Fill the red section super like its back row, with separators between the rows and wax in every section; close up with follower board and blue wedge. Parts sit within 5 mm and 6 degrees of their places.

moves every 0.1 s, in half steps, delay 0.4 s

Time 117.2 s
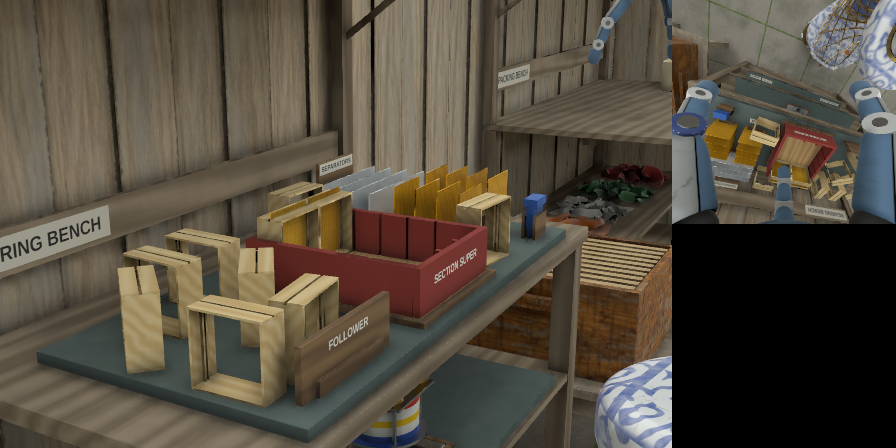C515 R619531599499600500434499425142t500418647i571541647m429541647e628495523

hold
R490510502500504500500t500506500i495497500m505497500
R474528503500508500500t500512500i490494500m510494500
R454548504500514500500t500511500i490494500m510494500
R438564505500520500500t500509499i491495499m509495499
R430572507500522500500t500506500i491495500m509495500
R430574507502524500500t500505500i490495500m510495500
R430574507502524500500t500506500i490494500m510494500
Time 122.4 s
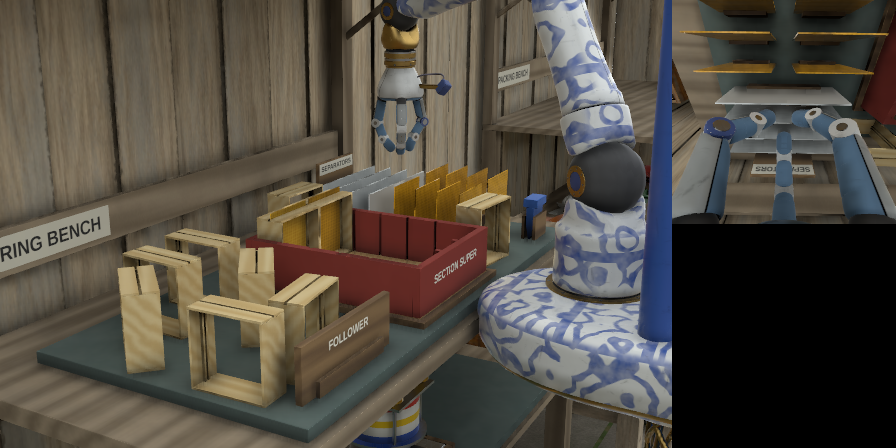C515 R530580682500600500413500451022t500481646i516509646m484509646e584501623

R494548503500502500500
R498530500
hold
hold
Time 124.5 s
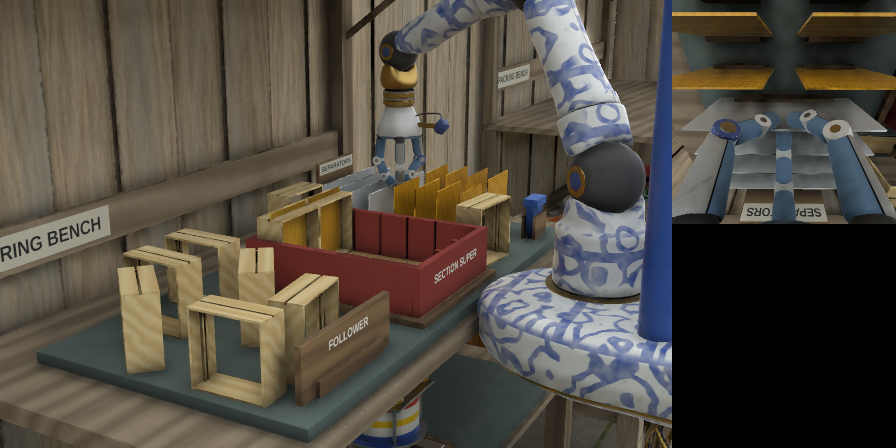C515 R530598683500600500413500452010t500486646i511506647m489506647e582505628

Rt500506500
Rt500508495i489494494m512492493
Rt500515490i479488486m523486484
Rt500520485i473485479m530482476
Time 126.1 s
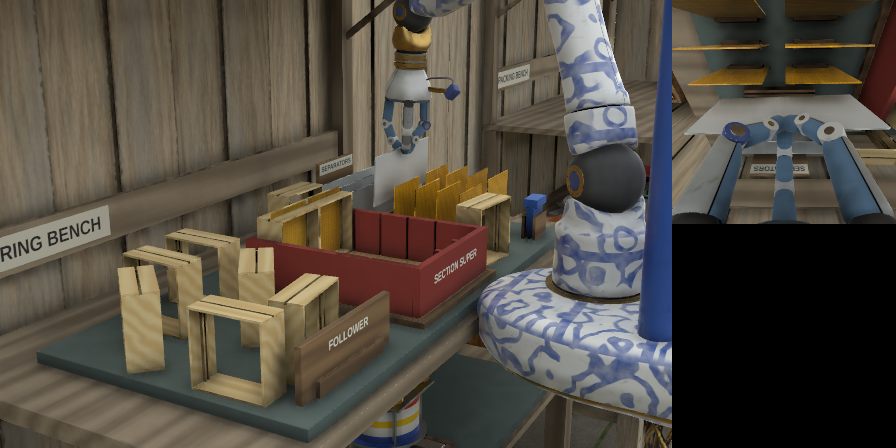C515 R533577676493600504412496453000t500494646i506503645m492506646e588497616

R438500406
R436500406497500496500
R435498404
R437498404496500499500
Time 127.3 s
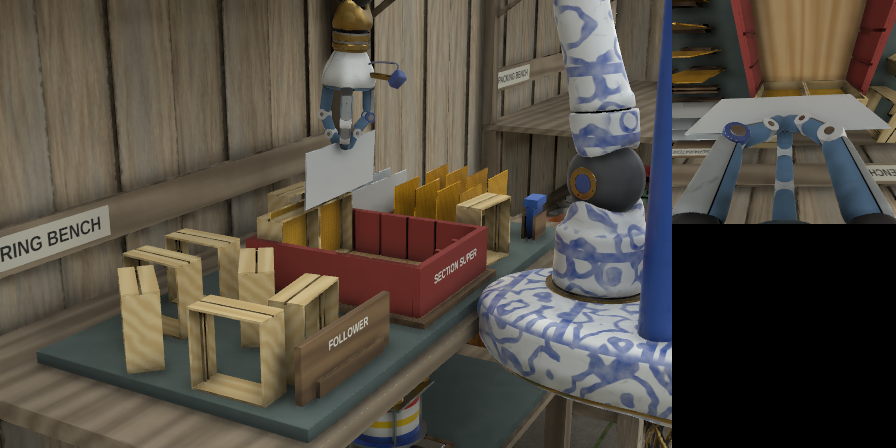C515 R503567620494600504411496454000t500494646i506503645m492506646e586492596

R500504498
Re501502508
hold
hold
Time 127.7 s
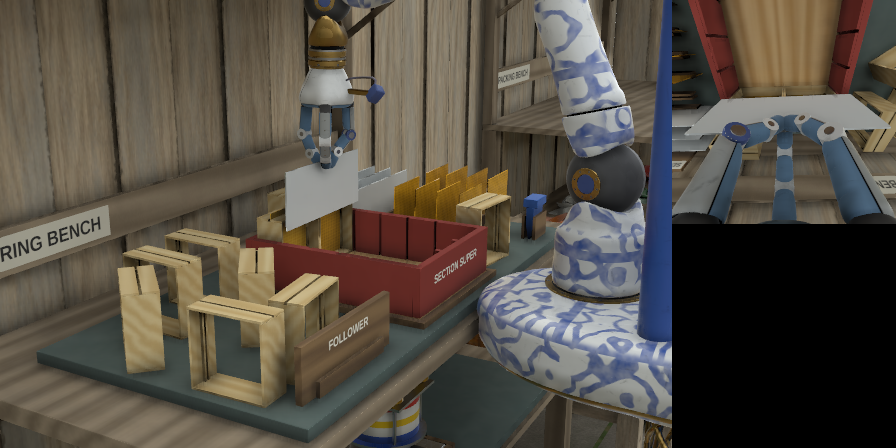C515 R497572613497600500411498454000t500494646i506503645m492506646e578495601

hold
R498502500
R496506503
R495510505500502500500
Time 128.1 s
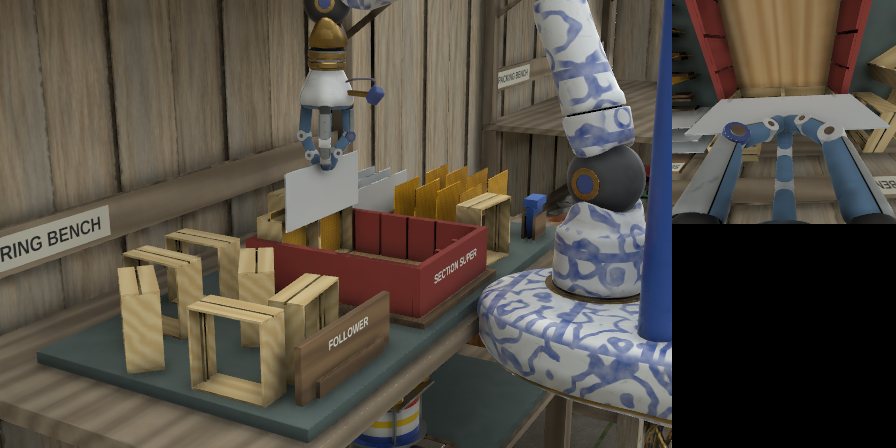C515 R497573612497600499411497454000t500494646i506503645m492506646e578495602

R495510505
R494508503502502502500
R496508503
R496508503500502500500
R499506504
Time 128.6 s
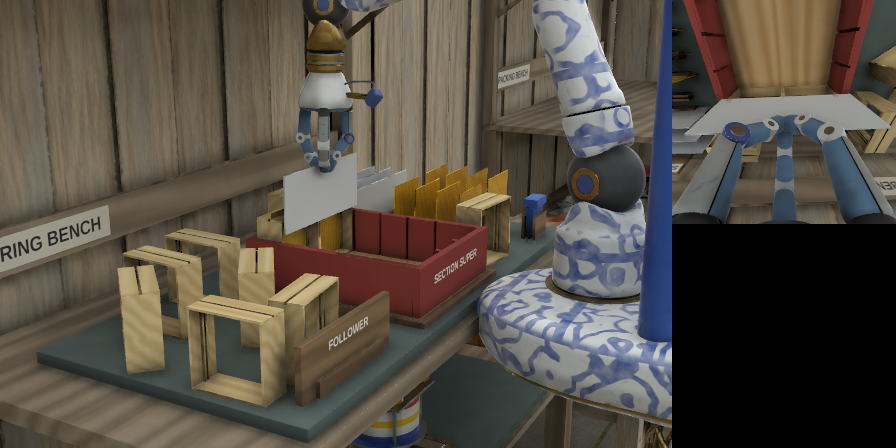C515 R496574613497600499411497454000t500494646i506503645m492506646e577495603

R499504504
R498504502
R501504504
R505502505
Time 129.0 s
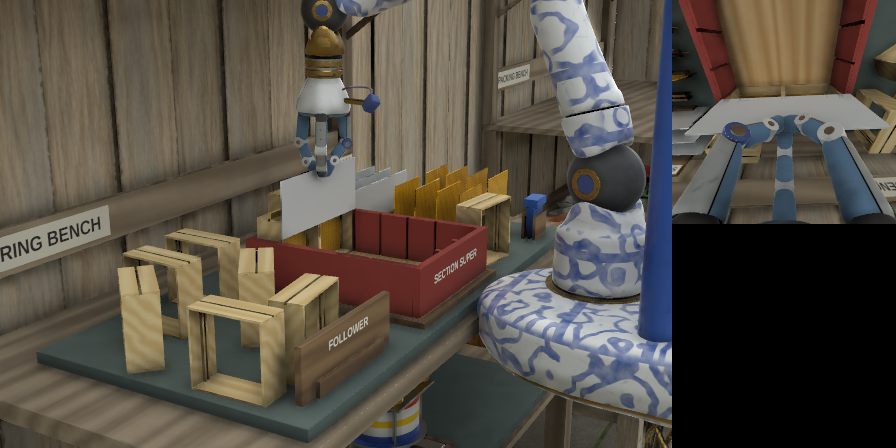C515 R495576614497600500410497456000t500494646i506503645m492506646e576496603

R507502505
R504504501
R500504500
R498502500
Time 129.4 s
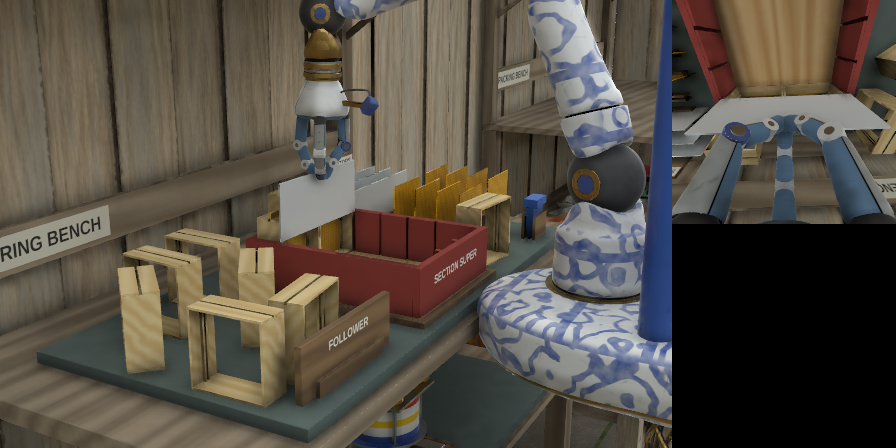C515 R495577614497600500410497456000t500494646i506503645m492506646e575496604

R498502500
R498502502
R500504500
R500506498
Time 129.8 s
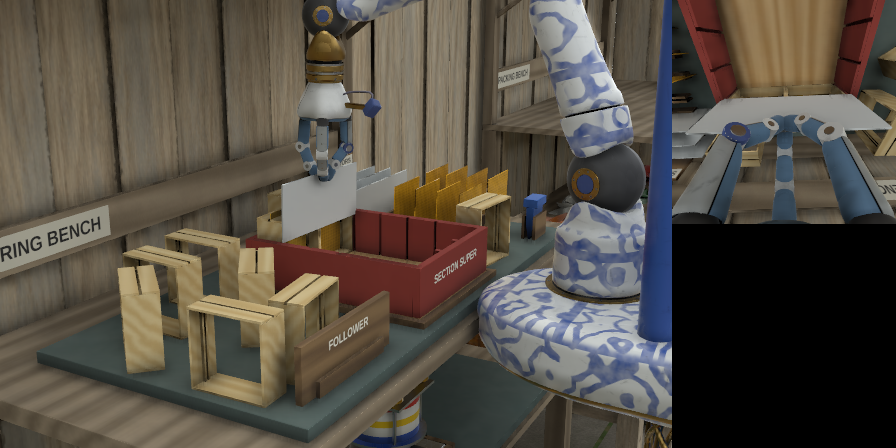C515 R495578615497600500410497456000t500494646i506503645m492506646e576496604

hold
hold
hold
R499510496502500500500
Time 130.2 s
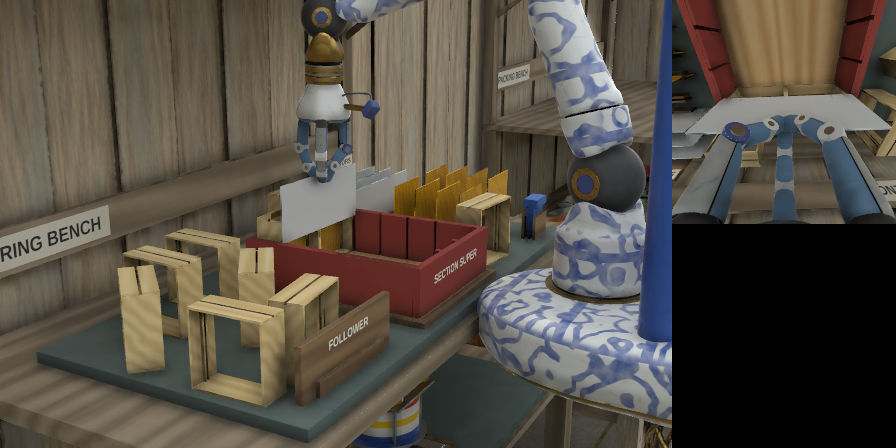C515 R495579615497600500410497456000t500494646i506503645m492506646e575496604

R499522494504500497500
R499532494504500497500
R500534498
R500530500
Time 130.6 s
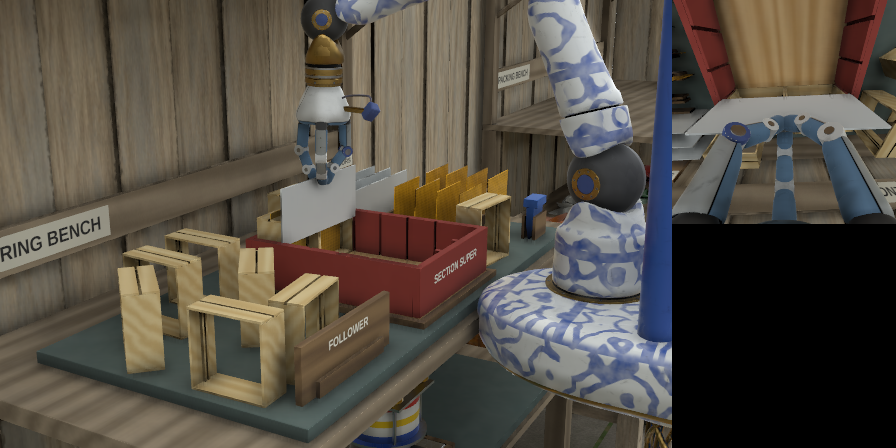C515 R495579615497600500410497456000t500494646i506503645m492506646e575496604

R500520500t500516490i481489486m522487485
R500508500t500506497i493496496m508495496
Rt500499500i501500500m500501500
Rt500499500i501501500m499501500
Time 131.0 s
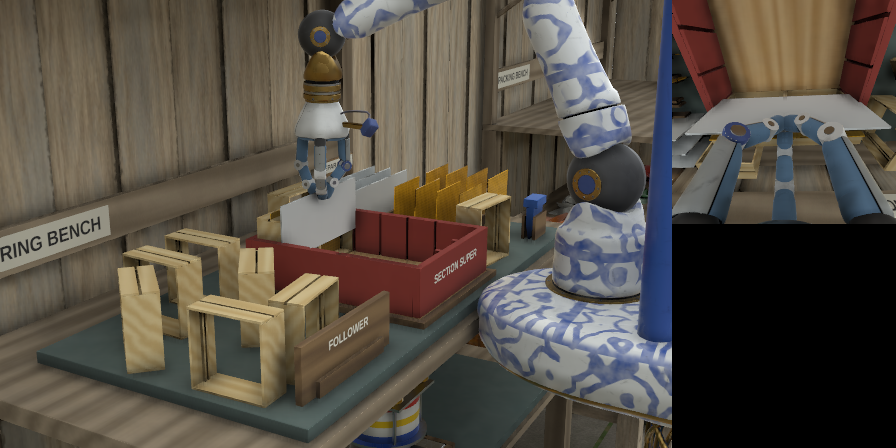C515 R495585614499600502410499456000t500494646i506503645m492506646e573497605

Rt500499499i501501499m499501499
Rt500498499i501501499m499501499
Rt500497499i502501499m498501499
Rt500498500i501501500
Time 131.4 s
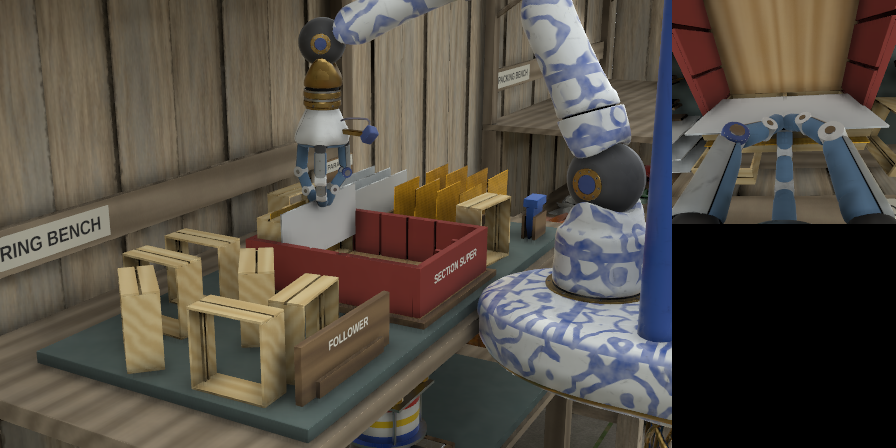C515 R495588614498600502410499456003t500492646i507503645m490507647e572498606

Rt500497500i502502501m499500500
Rt500497501i502502502
Ri503502502
hold
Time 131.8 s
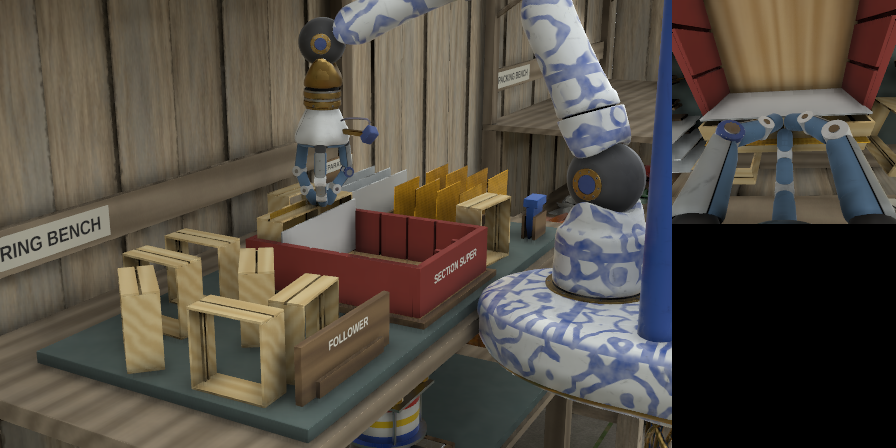C515 R495588614498600502410499456007t500489645i509504644m489508646e572498606

Rt500499500
R502498500t500496500i503502500m497501500
R503482506t500495500i505503500m496502500
R507466517
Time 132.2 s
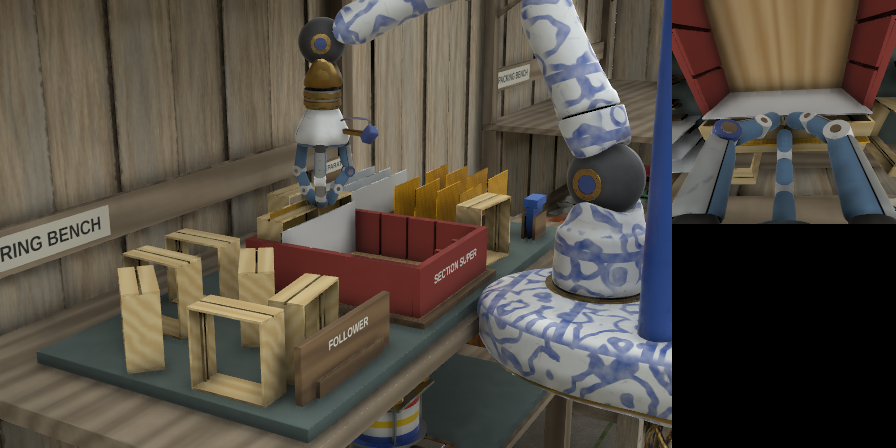C515 R495588614498600502410499456011t500487646i511506646m488508646e572498606

R517468546
R528482574500498500500
R536492595500498498500
R539498601500498498500
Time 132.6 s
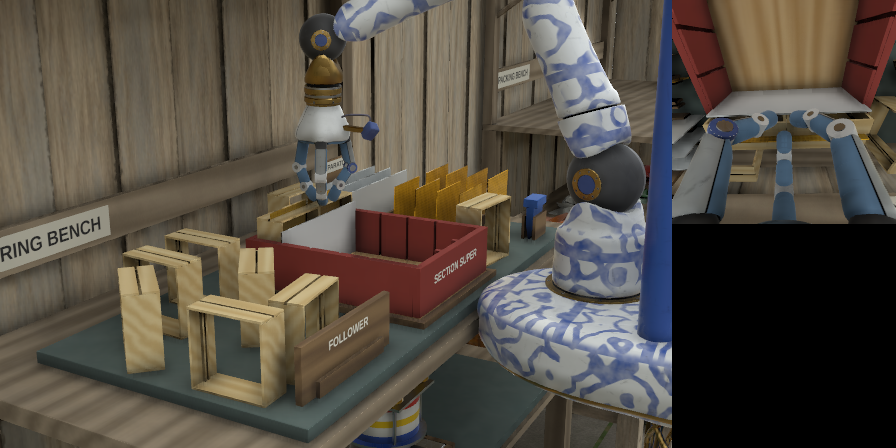C515 R495587614498600502410499456017t500483646i514508646m486509646e573497605

R539500601
R539500601500498498500
R539500601
R539502603500498498500
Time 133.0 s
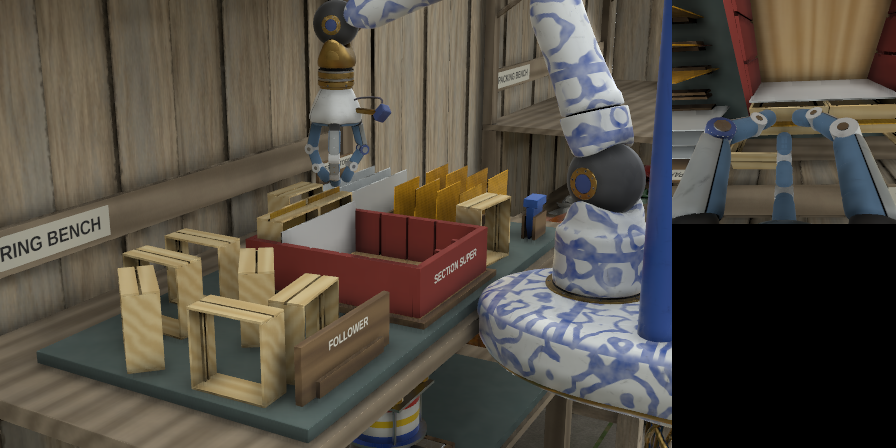C515 R501582631499600501411499455022t500481646i517509646m484510646e577497607

R541500602e510516545
R539500603500498500500
R539500603500498500500
R539504599
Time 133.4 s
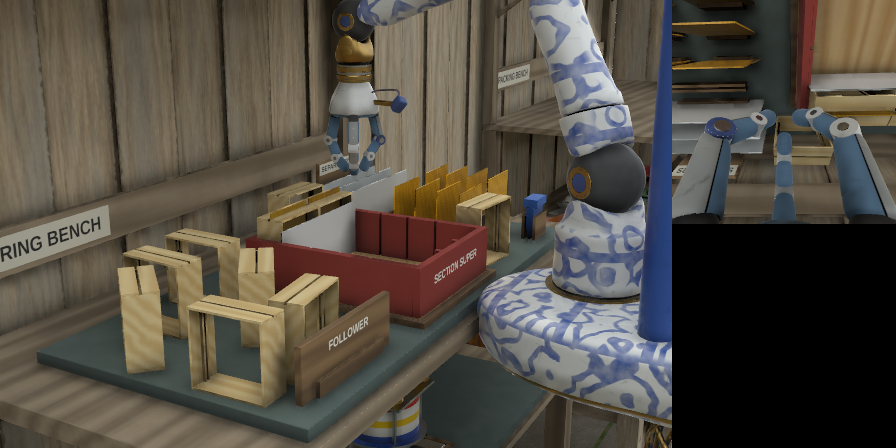C515 R509582652499600500411500454022t500481646i517509646m484510646e579498614

R534522585502498498500
R527540568
R517552548
R509550527
